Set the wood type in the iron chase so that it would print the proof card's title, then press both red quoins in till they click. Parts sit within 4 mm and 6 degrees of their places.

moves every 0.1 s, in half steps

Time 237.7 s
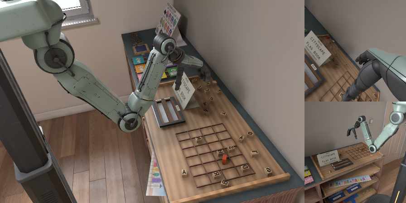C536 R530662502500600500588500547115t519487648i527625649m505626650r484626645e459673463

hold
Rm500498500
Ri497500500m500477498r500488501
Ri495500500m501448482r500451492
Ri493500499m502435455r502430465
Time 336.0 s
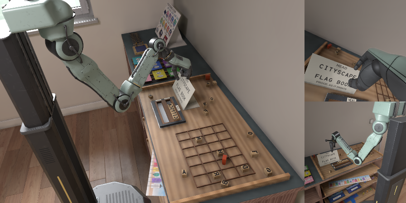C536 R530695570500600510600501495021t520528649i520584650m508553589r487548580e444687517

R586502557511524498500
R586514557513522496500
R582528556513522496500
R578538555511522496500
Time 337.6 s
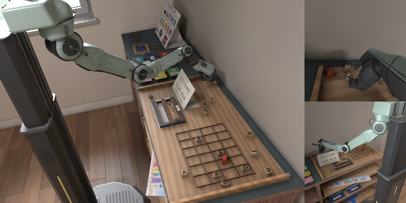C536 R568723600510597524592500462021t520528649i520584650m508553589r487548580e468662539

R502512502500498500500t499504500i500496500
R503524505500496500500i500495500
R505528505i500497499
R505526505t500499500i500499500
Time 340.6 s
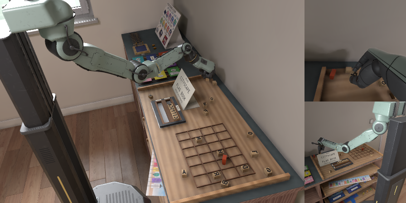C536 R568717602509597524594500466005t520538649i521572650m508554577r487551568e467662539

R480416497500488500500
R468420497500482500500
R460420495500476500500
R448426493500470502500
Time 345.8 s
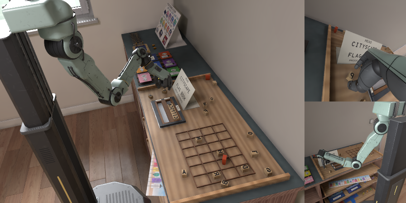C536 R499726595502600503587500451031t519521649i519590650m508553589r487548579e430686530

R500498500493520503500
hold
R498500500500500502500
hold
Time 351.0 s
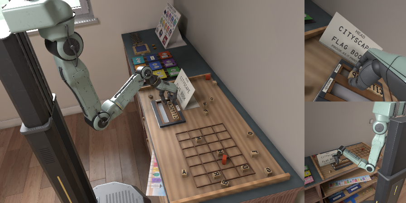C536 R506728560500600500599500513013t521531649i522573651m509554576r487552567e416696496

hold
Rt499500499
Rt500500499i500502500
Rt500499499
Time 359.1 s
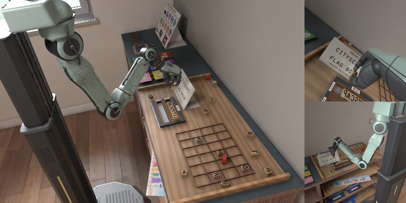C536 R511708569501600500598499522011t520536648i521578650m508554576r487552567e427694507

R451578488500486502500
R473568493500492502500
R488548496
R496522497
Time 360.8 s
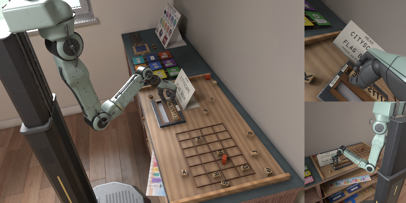C536 R504729565500600500594500534011t520536648i521579650m508554576r487552567e416697496

hold
R500502500t501508498i501492498
Rt500503499i500497499
Rt500499500i500501500
hold
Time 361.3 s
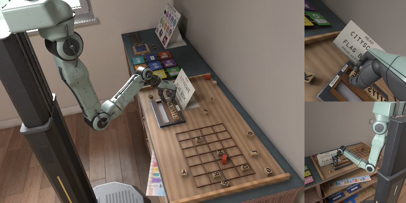C536 R504729565500600500594500534013t520535649i520579650m508554576r487552567e415697496

Ri500501500
Rt500499500i500501500
Rt500497500i499503500
R500500500t500492500i499508500m500499503r500499503
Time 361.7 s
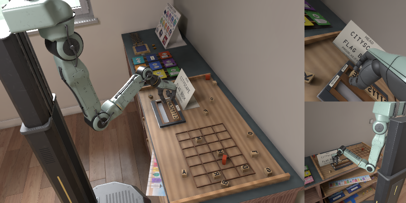C536 R504729565500600500594500534015t520533649i520580650m508554576r487552567e415697496

R500492500t500487500i499513500m500498508r500497507
R498482498500498500500t500487500i499514500m500498509r500497509
R494470487496488497500t500494500i500505500m500499508r500498508
R490462474492478497500i500499500m500500506r500500505
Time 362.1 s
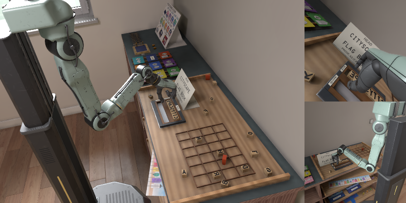C536 R503725564501600499592500538033t520520649i519594650m508552585r487548576e415697495

R487464455487464494500r500500503
R487472441483452491500r500500502
R494480436486448489500i500499500
R505486436486448488500
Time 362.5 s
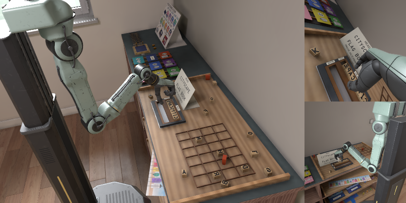C536 R501718552509599490575499566031t520521649i519591650m508552589r487548579e411697491

R512490439488450488500m499500501
R522494443490452488500
R530496444490452488500
R541498446494450489500
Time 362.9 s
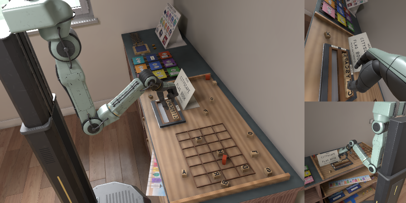C536 R506717538523597489545500590031t520521649i520591650m508552590r487548579e410697490

R555498448495450491500
R566502456497448493500
R579504466498448498500
R585504476497452504500
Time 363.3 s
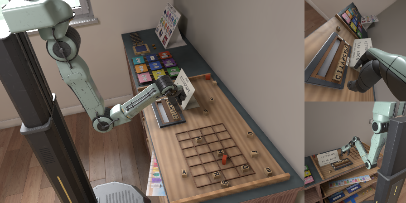C536 R521717529531595499506499600031t520521649i520591650m507552590r487548579e428695491

R579504487497458508500
R573504498498464510500
R568504505498468510500
R557506509496474512500
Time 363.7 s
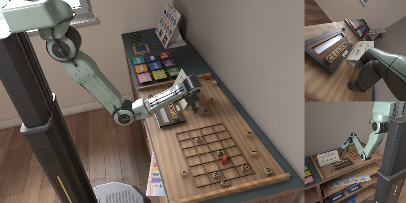C536 R537718528524597506476500597031t520521649i520591650m508552590r487548579e454686492

R551508512496478512500
R548508514496480512500
R546508516494482511500
R542512515494484509500
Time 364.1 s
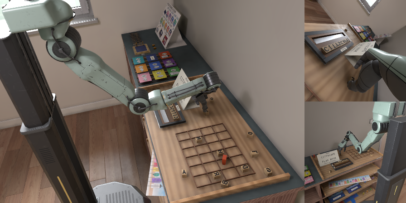C536 R548720531513599506461500592031t520521649i520591650m507552590r487548579e472674495

R536516516497486508500
R526516512497490508500
R513508506
hold
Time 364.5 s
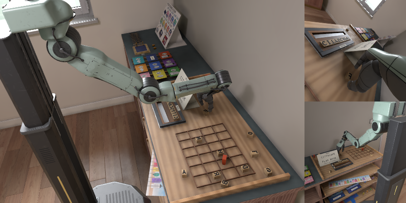C536 R554723534507600504454500589031t520521649i520591650m508552590r487548579e483664497

hold
hold
hold
hold
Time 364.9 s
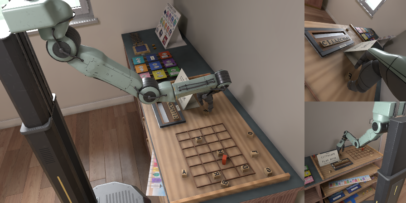C536 R553723534508600504454500589031t520521649i520591650m508552590r487548579e482665497

hold
R498502500
hold
R500500500
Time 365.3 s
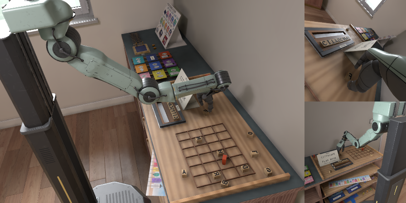C536 R553723534508600504454500589031t520521649i520591650m507552590r487548579e482665497

hold
R500500500t500501500i500499500
R500510500500498500500t500504500i500496500
R500522500t500505500i500495500
R500528500500498500500i500495500
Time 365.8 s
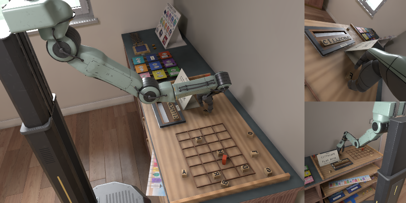C536 R553726534508600504453500588027t520524649i520588650m507552590r487548579e483665497

R500528500t500504500i500495500
R500520500t499504500i500495500
R500512500i500495500
Rt499504500i500495500
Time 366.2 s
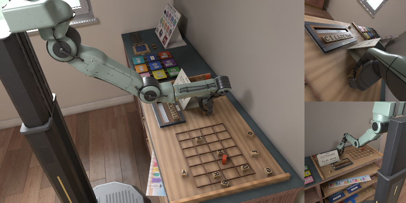C536 R553730534507600504453500588020t519528649i520583650m507552590r487548579e483664497

Rt500504500i500495500
R500500500t500504500i500495500
Rt500505500i500495500
Rt500505500i500495500
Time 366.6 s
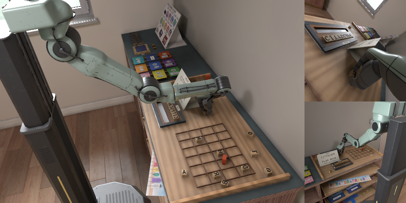C536 R553731534508600504453500588013t519532649i520578650m507552590r487548579e483664497

Rt500501500i500498500
Rt501504498i501494498m500500499r500500499
Rt501509497i502490497m501500496r500500496
Rt501512497i502489497
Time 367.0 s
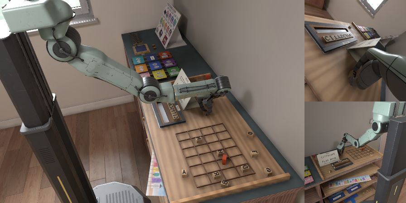C536 R553731534508600504453500588012t519533648i521576650m508552588r487548578e483664497

Rm500500496r500500496
Rm500500496r500500497
Ri501489497m500500496r500500497
Rm500500496r500500497
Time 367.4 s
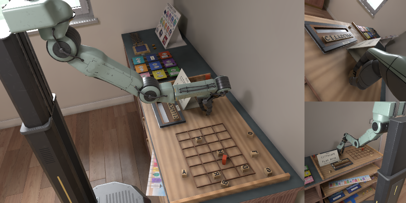C536 R553731534508600504453500588011t519534648i521576650m508552583r487548574e483664497

R500498500m500500496r500501497
hold
Rm500500496r500501497
hold
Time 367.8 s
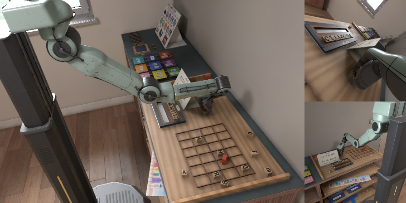C536 R553730534508600504453500588011t519534648i521576650m508552579r487550570e483664497

hold
R498484500500502500500t502511498m500502498r500501498
R494468499500506498500
R486466498501512496500
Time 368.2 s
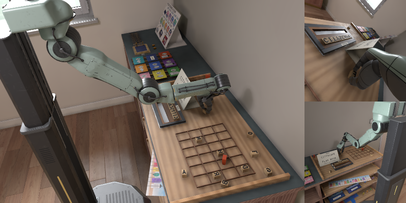C536 R553727534508600504455500589012t520534649i521576650m508554576r487550568e481666497

R478468496503520494500
R474470496503522492500
R472470495503522492500
R472472495503524494500
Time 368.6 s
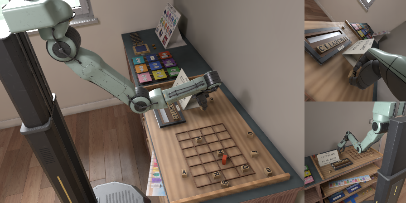C536 R548720533515599504469500595012t520534649i521576650m508554575r487551567e470676495

R468476495501530494500
R461480493501536492500
R456482495501540492500
R452484494501544492500
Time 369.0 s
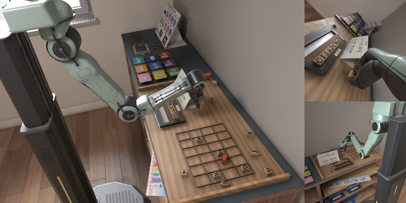C536 R540715531521598501495500600012t520534649i521576650m508554575r487551567e454686493

R446488493499550492500
R440490492499556494500
R437492492499562496500
R435496491500564500500
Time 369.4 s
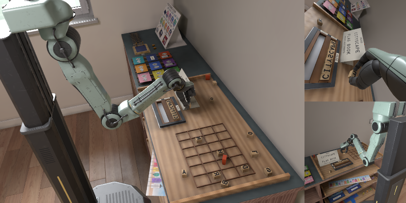C536 R527712529524597490538500593012t520534649i521576650m508554575r487551567e431694493

R435502491502566502500
R435506489503566505500
R437510488507566507500
R439516488509564508500
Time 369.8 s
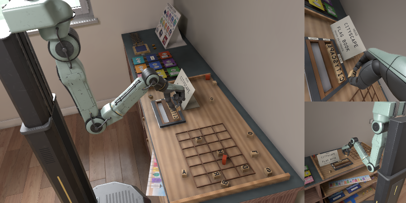C536 R512713526513598484578500562012t520534649i521576650m508554575r487551567e412697491

R439524486511562508500
R443532487513558506500
R457540489513544504500
R475538494510526504500
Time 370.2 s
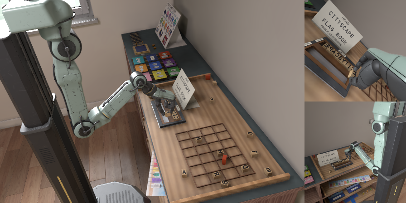C536 R500720524503599490597499525012t520534649i521576650m508554575r487551567e398696485

R488522498504512503500
hold
R500502500
hold
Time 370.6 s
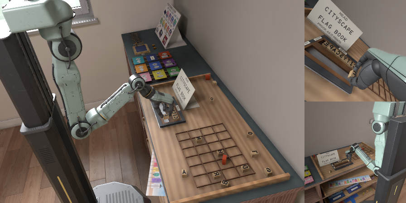C536 R499723523502600491598500519012t520534649i521576650m508554575r487551567e396696484

R500504500
R500514500
R500522500500502500500
R500522500
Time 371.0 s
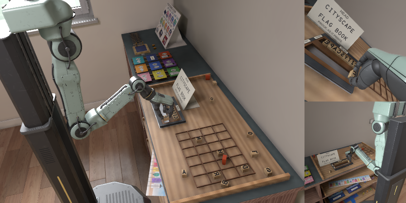C536 R498725523502600491598500519012t520534649i521576650m508554575r487551567e395696483

R500516500
R500512498
R501508494
Rt500511497r499501500
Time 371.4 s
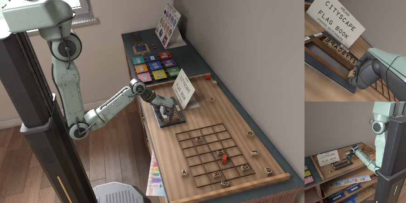C536 R499728523502600491598500519012t520534649i521576650m508554575r487551567e394696483

R500502498
hold
hold
R498502498t501507498i501493498
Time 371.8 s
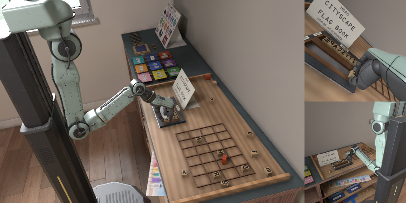C536 R499728523502600491598500519012t519534648i521576650m508554575r486552567e394696483

R498504498t500502500i500498500
R500504500t500499500i500501500
hold
Rt500499500i500501500
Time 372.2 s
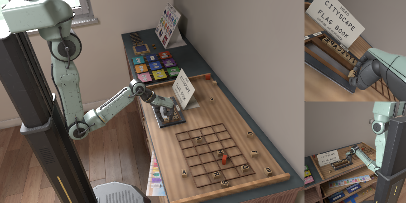C536 R499729522502600491598499519014t519532649i521577650m508554575r486552567e394696483

Rt500499500i500501500
R500502500t500496500i499505500
R500500500t500492500i499510500m500499505r500498504
R500492500t501487500i499515500r500499506
R502482498i499515499m500500507r500500508
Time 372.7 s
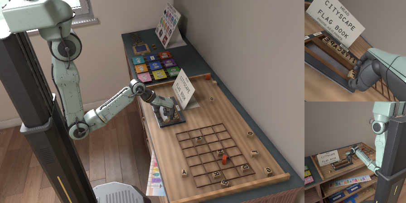C536 R499728522502600491598500519026t519525649i520586650m508553579r486550571e394696483

R514470490t500496500i499506500m500500507r501499507
R532464477502502500500i500499500m500500507r501499505
R557468459502504500500m500499506r501498504
R576474444502504500500t500501500
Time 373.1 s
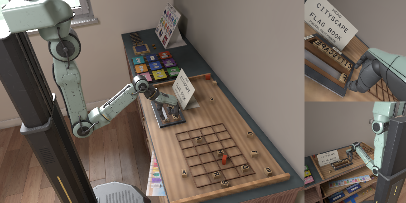C536 R506721517502600492598500517032t519521649i519591650m508553587r487549578e401697487

R586480435502504502500
R588484433502504500500
R588488435500504500500
R588490435500506500500m500500501
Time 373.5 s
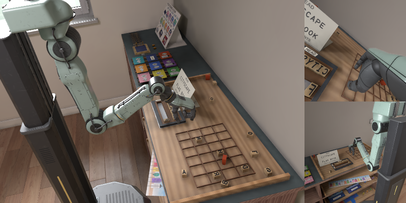C536 R525718503500600494599501515031t519521649i519591650m508552589r487548579e418697490

R588494435500506498500
R585496437502504498500
R587496437502504498500
R588498435500504498500
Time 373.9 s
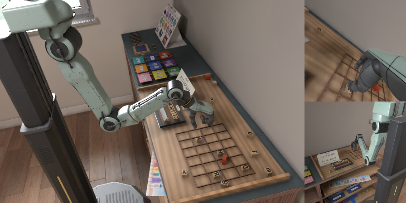C536 R544716489500600496599501511031t519521649i519591650m508552590r487548579e437693488

R588500435500506498500
R587502437502506498500
R585504437
R585506437500504498500
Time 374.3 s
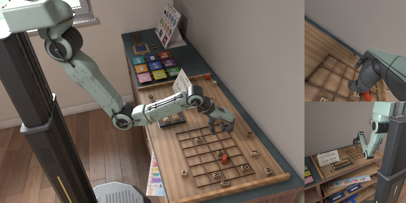C536 R564717474499600498600501508031t519521649i519591650m508552590r487548579e454686482

R587506437500506498500
R587508437500506498500
R580510444503504496500
R569512451
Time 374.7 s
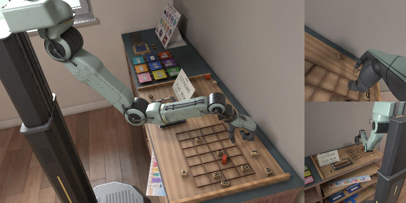C536 R583719460499600500600501505031t519521649i519591650m508552590r487548579e471674474

R560516457500504498500
R550522466
R536522478
hold
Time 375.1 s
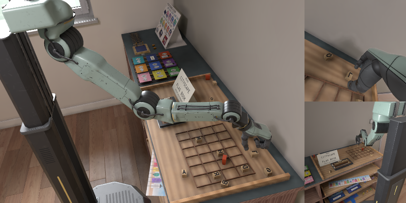C536 R594723452499600500600501503031t519521649i519591650m508552590r487548579e482663469

R504504501
R499502504
hold
hold
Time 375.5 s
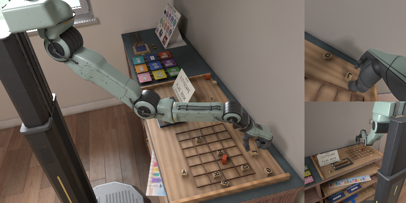C536 R594723452500600500600500503031t519521649i519591650m508552590r487548579e482663469

hold
hold
R500500502
hold
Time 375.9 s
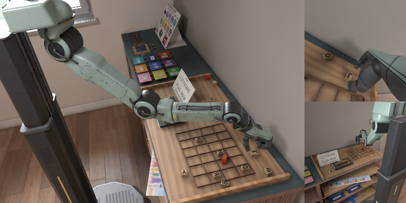C536 R594723452500600500600500503031t519521649i519591650m508552590r487548579e482663469

hold
hold
R502514500t500503500i500497500
R502526502t500505500i500495500
R500530502500498500500
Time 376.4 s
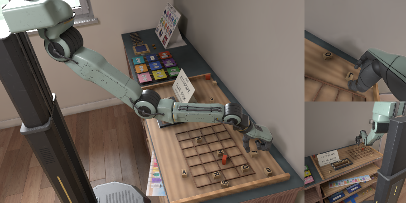C536 R595726452500600500600500503028t519523649i519588650m508552590r487548579e482663469

R500526502t500504500i500495500
R498518500t500504500i500496500
R498512500t500504500i501495500
Rt500504500i501495500
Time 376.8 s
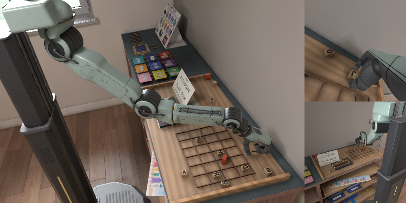C536 R594730452500600500600500504020t520528649i520583650m508552590r487548579e482662469

Rt500504500i501496500
Rt500504500i500496500
Rt500504500i500496500
Rt500505500i500496500
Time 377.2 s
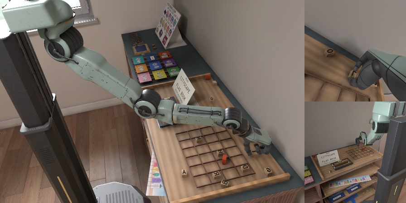C536 R594731452500600500600500504014t520533649i521578650m508552590r487548579e482662469

Rt500501500i500498500
Rt500504499i500496499m499500499
Rt500508498i501492498m500500496r500500497
Rt501512497i502489497r500500496
Rt501511497m500500496
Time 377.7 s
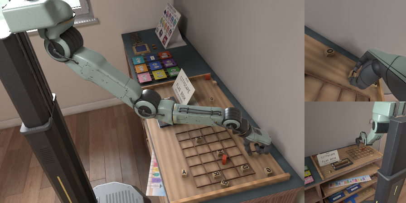C536 R594731452500600500600500504011t520534649i521577650m508553587r487548577e482663469

Rt501512497i502489497m500500496r500500497
Rm500500496r500500497
Rm500500496r500500497
Rm500500496r500500497
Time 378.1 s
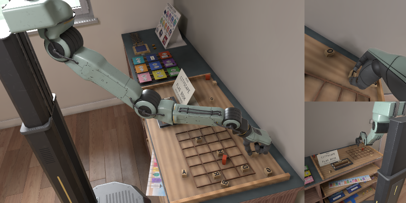C536 R594731452500600500600500504011t520535648i521577650m508553582r487548573e482663469

Rm500500496r500501497
hold
Rm500501497r500501497
hold
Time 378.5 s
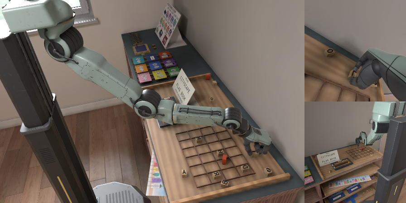C536 R594731452500600500600500504011t520535648i521577650m508553578r487549570e482663469

R500496500
R500492500m500501499r499502499
R495482507500504500500
R489468520500512500500
